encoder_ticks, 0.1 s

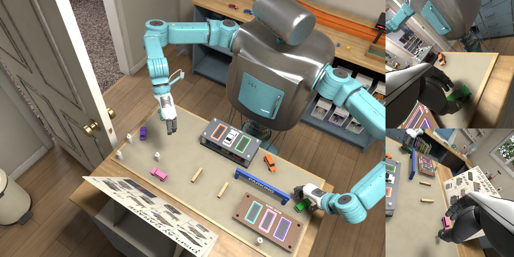R joints 104 50 -82 99 96 -64 -1, 542 -169 1051, 0 0 -100, 62 78 0, 34, tips 15 22 124, 21 71 125, 4 72 125. L joints 105 71 -110 87 130 -82 -102, 420 381 908, 0 0 -100, 34 94 0, 36, tips 15 -22 124, 21 -73 125, 4 -73 125. Torso joints 268. Base. Camera 1009 279 1910, -48 -35 -81, -62 79 2
3236,2613,1111,3175,3145,1319,2032,34,15,22,124,21,71,125,4,72,125,3246,2852,793,3034,3528,1118,885,36,15,-22,124,21,-73,125,4,-73,125,268,0,0,2048

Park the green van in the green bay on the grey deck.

3254,2614,1087,3176,3155,1331,2030,34,15,22,124,21,71,125,4,72,125,3235,2845,771,3026,3532,1146,863,37,15,-21,124,21,-73,125,4,-73,125,268,0,0,2048
